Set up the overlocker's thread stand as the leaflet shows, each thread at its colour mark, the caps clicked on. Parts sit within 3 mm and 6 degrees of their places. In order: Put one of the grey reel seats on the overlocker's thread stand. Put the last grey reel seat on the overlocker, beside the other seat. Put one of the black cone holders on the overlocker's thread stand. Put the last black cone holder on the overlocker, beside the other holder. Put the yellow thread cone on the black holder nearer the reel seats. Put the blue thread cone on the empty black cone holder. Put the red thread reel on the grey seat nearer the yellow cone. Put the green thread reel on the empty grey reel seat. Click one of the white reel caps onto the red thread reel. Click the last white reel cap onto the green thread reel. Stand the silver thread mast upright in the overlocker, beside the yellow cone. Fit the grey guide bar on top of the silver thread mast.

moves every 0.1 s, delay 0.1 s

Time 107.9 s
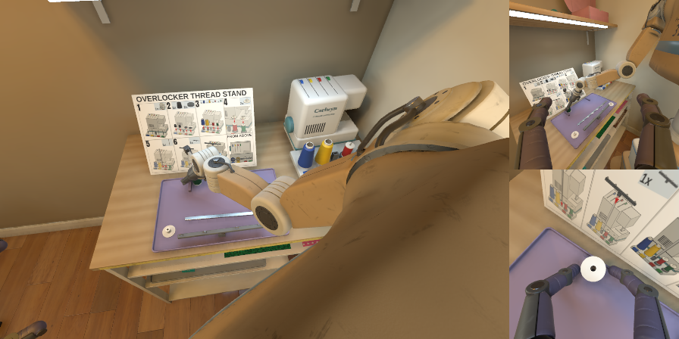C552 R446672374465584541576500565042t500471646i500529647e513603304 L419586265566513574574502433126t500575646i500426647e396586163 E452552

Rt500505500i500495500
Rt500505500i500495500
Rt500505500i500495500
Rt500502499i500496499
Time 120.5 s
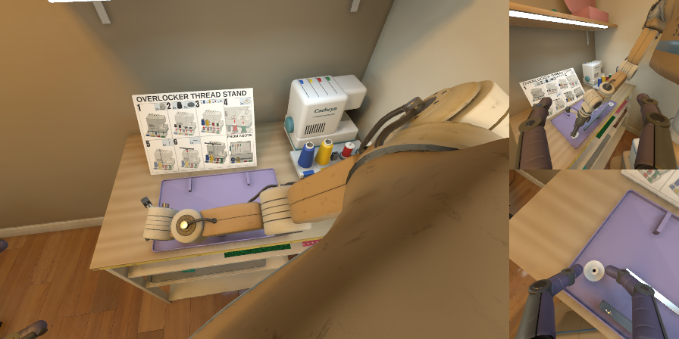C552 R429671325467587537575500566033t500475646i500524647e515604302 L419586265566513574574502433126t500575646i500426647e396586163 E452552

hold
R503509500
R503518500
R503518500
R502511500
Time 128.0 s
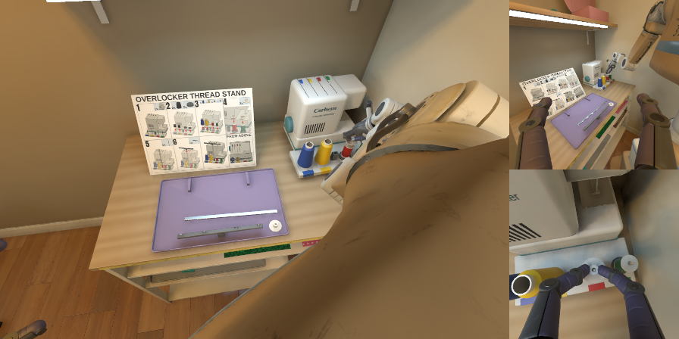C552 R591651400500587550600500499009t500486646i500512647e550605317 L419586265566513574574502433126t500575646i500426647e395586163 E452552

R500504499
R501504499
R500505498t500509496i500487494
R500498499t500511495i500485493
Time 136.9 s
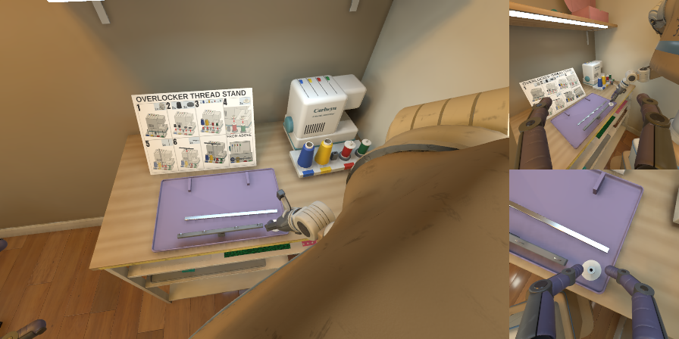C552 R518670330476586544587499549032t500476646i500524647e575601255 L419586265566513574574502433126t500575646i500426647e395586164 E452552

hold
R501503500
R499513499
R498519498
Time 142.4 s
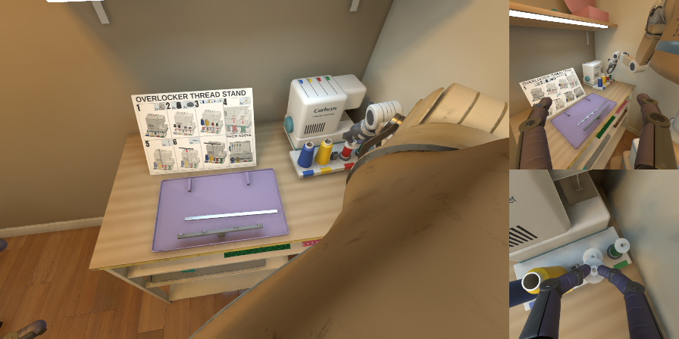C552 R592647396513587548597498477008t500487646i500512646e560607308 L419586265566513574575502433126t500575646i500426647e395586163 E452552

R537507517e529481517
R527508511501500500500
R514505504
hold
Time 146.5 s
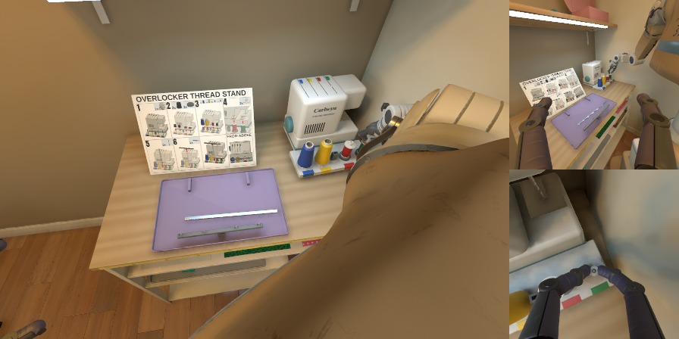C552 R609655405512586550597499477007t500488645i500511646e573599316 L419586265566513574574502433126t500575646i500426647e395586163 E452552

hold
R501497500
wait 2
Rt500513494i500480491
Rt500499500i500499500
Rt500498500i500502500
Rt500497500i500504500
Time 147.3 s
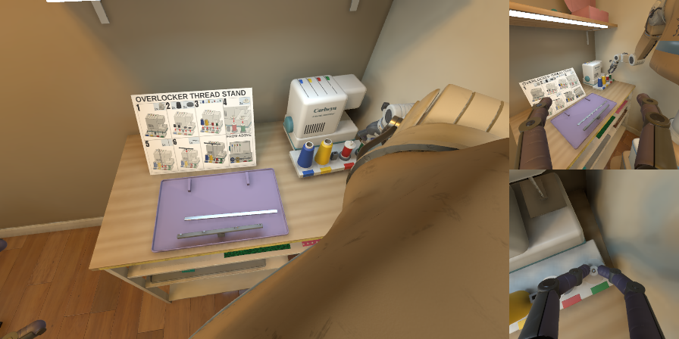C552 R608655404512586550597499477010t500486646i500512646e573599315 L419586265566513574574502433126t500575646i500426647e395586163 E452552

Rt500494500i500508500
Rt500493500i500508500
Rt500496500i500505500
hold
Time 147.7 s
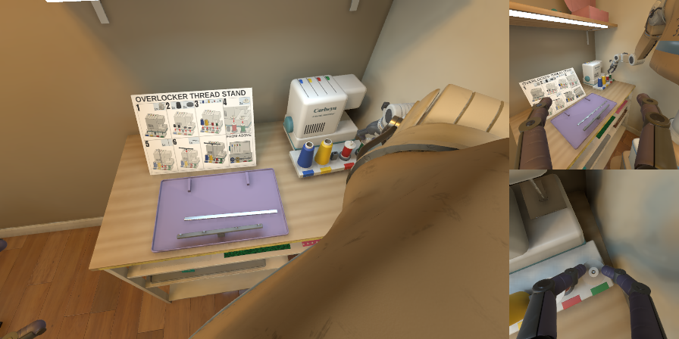C552 R608655405512586550597499477024t500479646i500520646e573599315 L419586265566513574574502433126t500575646i500426647e395586163 E452552

hold
R500499499
hold
hold
R500493498
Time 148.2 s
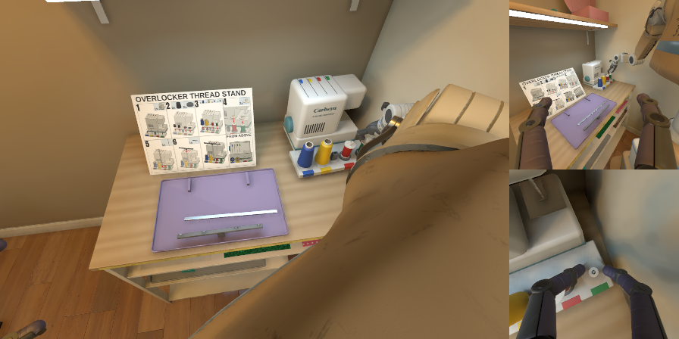C552 R608655405512586550597499477026t500478646i500521646e573599316 L419586265566513574574502433126t500575646i500426647e395586163 E452552

R499483498
R495480492500497499500
R487485484499493497500
R479495476499489494500
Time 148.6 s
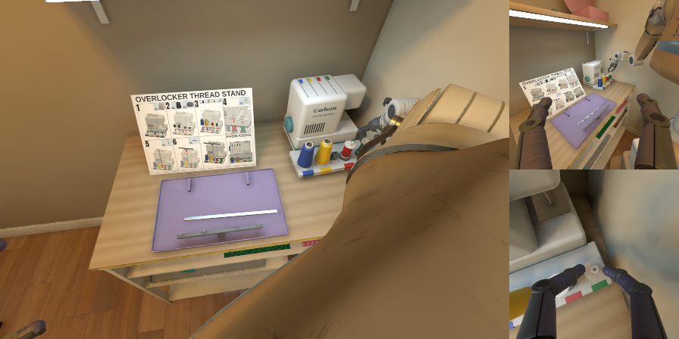C552 R607649402512586550598498480026t500478646i500521646e572600315 L419586265566513574574502433126t500575646i500426647e395586163 E452552

R473504470498487493500
R469509467498485493500e485517469
R469511468498485493500
R472512472498486494500
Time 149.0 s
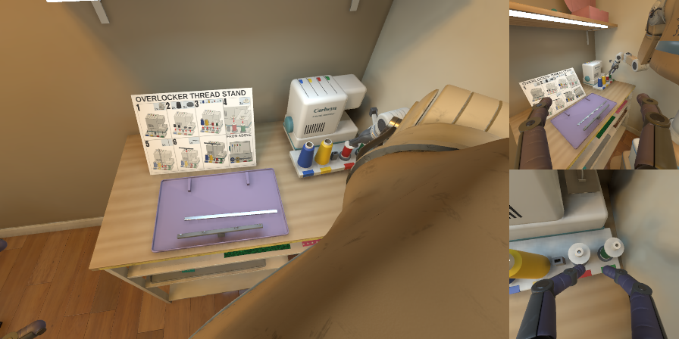C552 R595651391511586550599487500026t500478646i500521646e565607304 L419586265566513574574502433126t500575646i500426647e395586163 E452552

R477510478499489495500
R486505487499493497500
R494502494
hold
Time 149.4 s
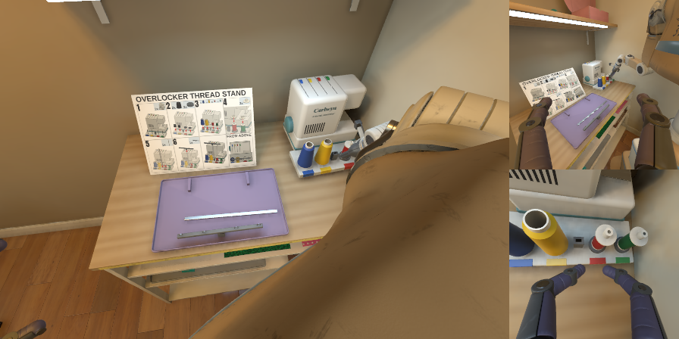C552 R587655383510586550597481513026t500478646i500521646e562611293 L419586265566513574574502433126t500575646i500426647e395586163 E452552

hold
hold
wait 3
R501499500
hold
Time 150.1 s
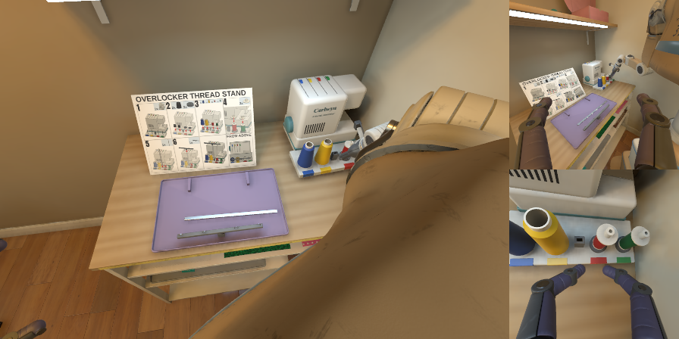C552 R587655383510586550597481513026t500478646i500521646e561611293 L419586265566513574574502433126t500575646i500426647e395586163 E452552

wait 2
Rt500497501i500503501
Rt500485505i500516504
Rt500470505i500534504
Rt500457500i500545500
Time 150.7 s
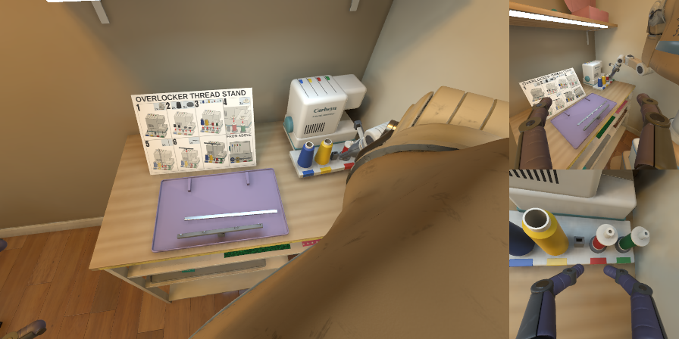C552 R587655383510586550597481513035t500473648i500525648e562611294 L419586265566513574574502433126t500575646i500426647e395586163 E452552

Rt500464496i500538496
hold
Rt500490497i500509497
Rt500496499
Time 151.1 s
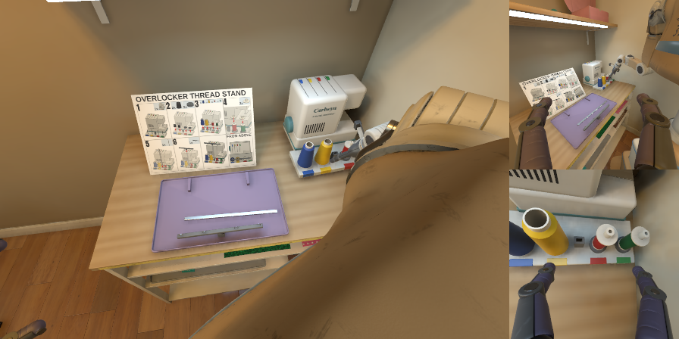C552 R587655383510586550597481513126t500429647i500571648e562611293 L419586265566513574574502433126t500575646i500426647e395586163 E452552

hold
hold
R489504492501495499500t500513500i500488500
R477510485502489497500
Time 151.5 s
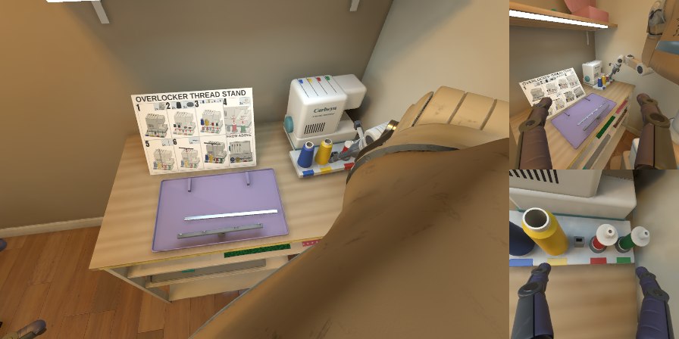C552 R587655383510586550597481513126t500425646i500574647e562611293 L419586265566513574574502433126t500575646i500426647e395586163 E452552

R466513480502485496500t500511499i500489499
R458515478501483495500t500507499i500490499
R455514479499483495500t500506500i500489500
R453513480497482495500t500505500i500488500e501498479
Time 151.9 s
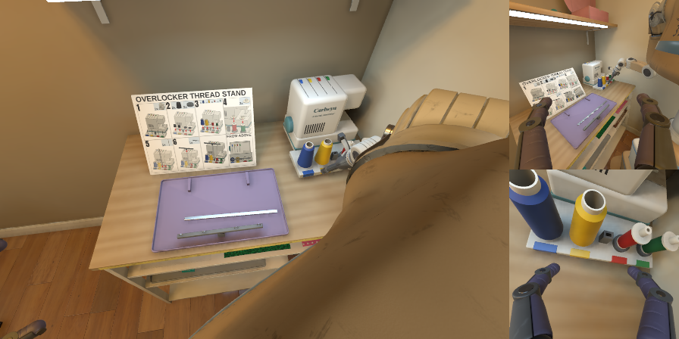C552 R573661376505585553591475532102t500440646i500559647e560612281 L419586265566513574574502433126t500575646i500426647e395586163 E452552

R452511482495483495500t500506500i500487498e502498487
R452509483494483494500t500507500i500488494e502499495
R452506484493483494500t500508500i500487488e501500502
R452504485492484495500t500508499i500488486e500501509
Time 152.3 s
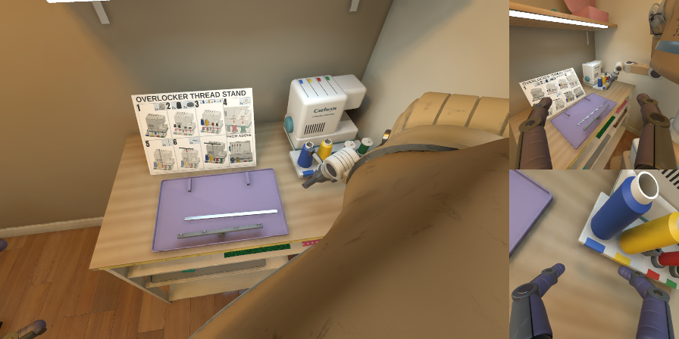C552 R552666368499588548578471555078t500448646i500543644e561612275 L419586265566513574574502433126t500575646i500426647e395586163 E452552

R454503486491484495500t500508496i500489490
R456502486491484495500t500508492i500490495
R455500487492483495500t500509490i500496499
R457499487492484496500t500512488i500495500
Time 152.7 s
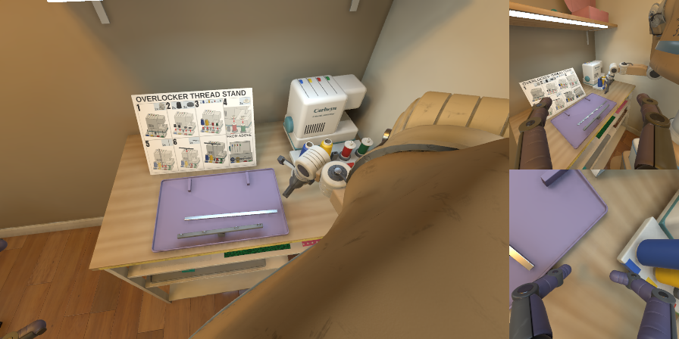C552 R532668362497593536559473576052t500459642i500528631e560612279 L419586265566513574574502433126t500575646i500426647e395586163 E452552

R456498487491484496500t500510492
R455498487491483497500t500507495
R456498486491483497500t500505499
R456497485491484497500t500505500
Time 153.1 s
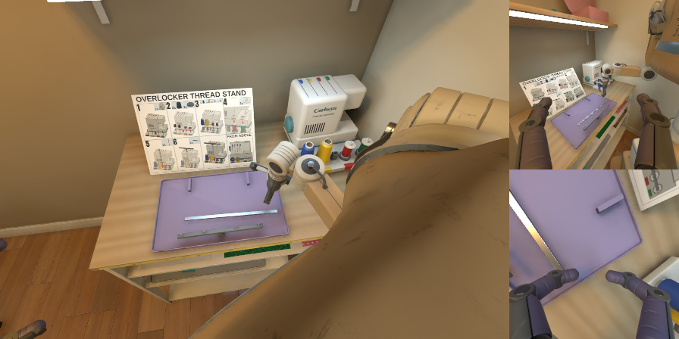C552 R513668356496597523537480590035t500472630i500523631e551613286 L419586265566513574575502433126t500575646i500426647e395586163 E452552

R457496483491484497500
R459496481491484497500
R461495479492483497500
R463495478493483497500
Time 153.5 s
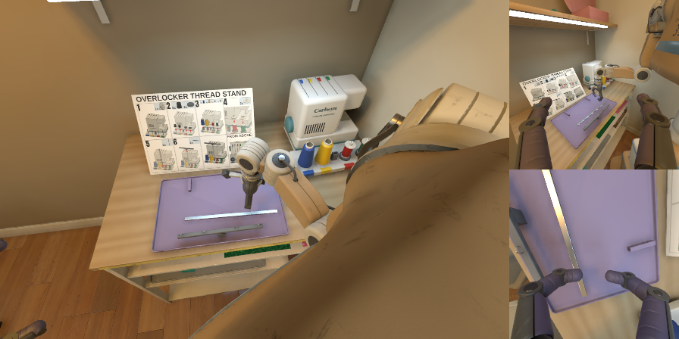C552 R494667349497599510514491599030t500476630i500523631e538613292 L419586265566513574575502433126t500575646i500426647e396586163 E452552

R471495481494487498500
R479496485496490498500
R489497491
R498498497499498500500
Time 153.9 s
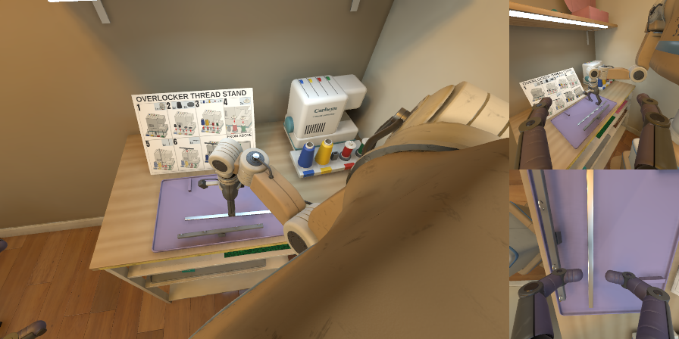C552 R481666341500600501493499600030t500476630i500523631e529611294 L419586265566513574575502433126t500575646i500426647e396586163 E452552

R501499500499500501500
hold
R501499502t500493500i500507500
R500501509t500489505i500519513
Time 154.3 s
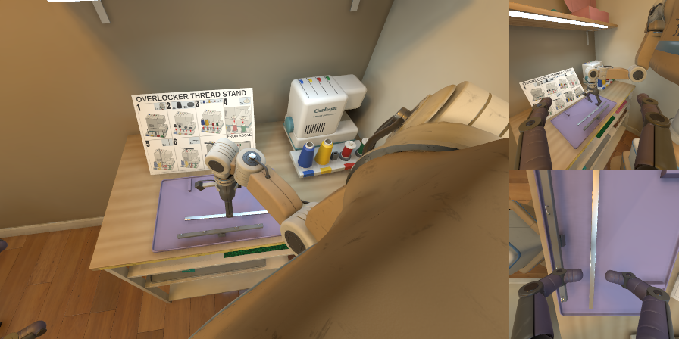C552 R480666340500600500491500600030t500476630i500523631e528611294 L419586265566513574574502433126t500575646i500426647e396586163 E452552

R499502518t500479514i500528516
R499502521t500475514i500522511
R499502518i500515504
R500500511
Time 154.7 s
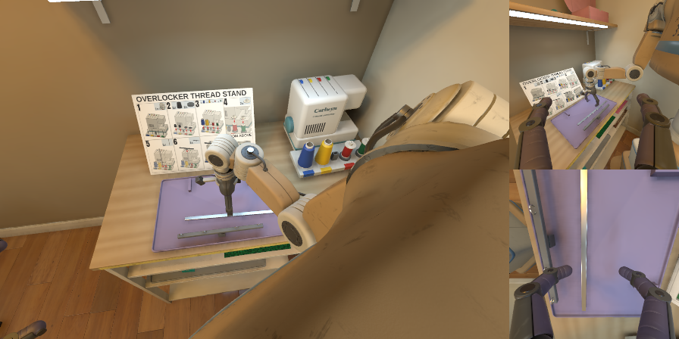C552 R479667346500600500491500600078t500455643i500549645e526609299 L419586265566513574575502433126t500575646i500426647e396586163 E452552

hold
Rt500498500
hold
R501501499
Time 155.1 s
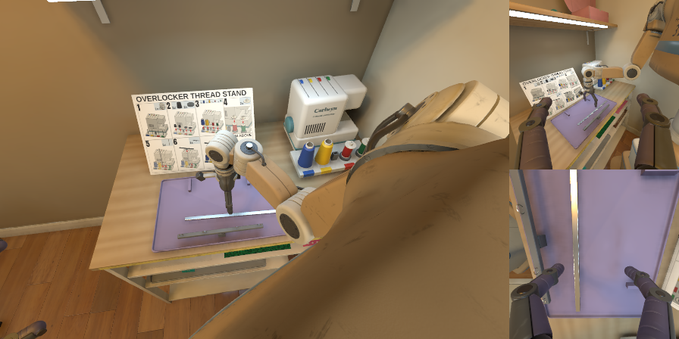C552 R479667349500600500491500600094t500445646i500556646e526609301 L419586265566513574574502433126t500575646i500426647e396586163 E452552

R501510499
R502519498
R502521499
R502518500
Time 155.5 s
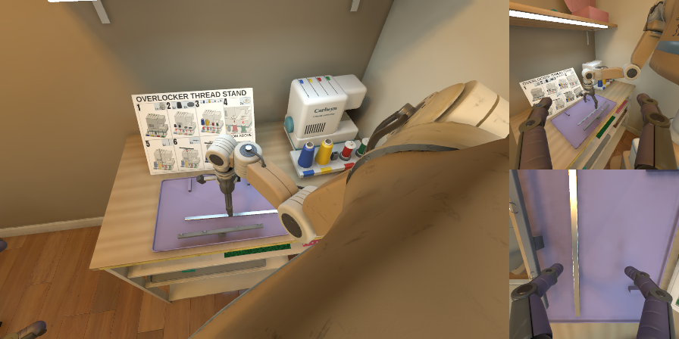C552 R479672348500600500491500600095t500444646i500556646e527609302 L419586265566513574574502433126t500575646i500426647e396586163 E452552

R501515501
R501513503
R501507507
R500501511t500507500i500494500
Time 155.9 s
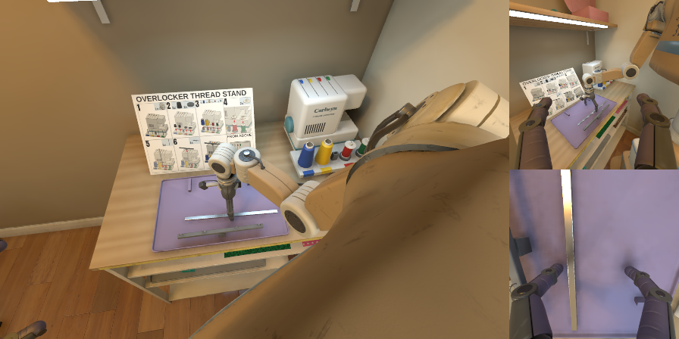C552 R479679349500600500491500600095t500444646i500556646e528608305 L419586265566513574575502433126t500575646i500426647e396586163 E452552

R500498512t500513498i500487499
R500496511t500500499i500487497
R500488507t500495500i500487491
R501480502i500486485
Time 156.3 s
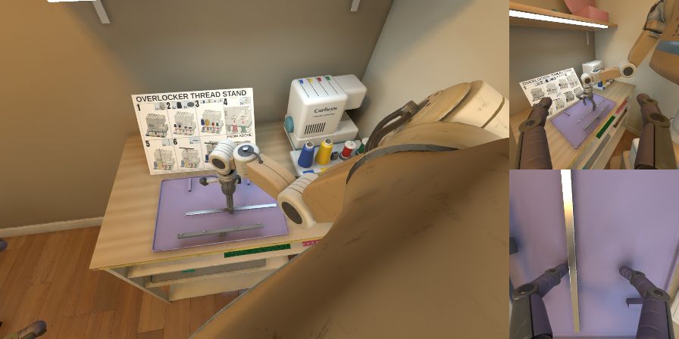C552 R479679354500600500491500600076t500452645i500545645e527606309 L419586265566513574575502433126t500575646i500426647e396586163 E452552

R501478496i500489488
R502480492i500490493
R502486486i500490498
R503493481i500494499
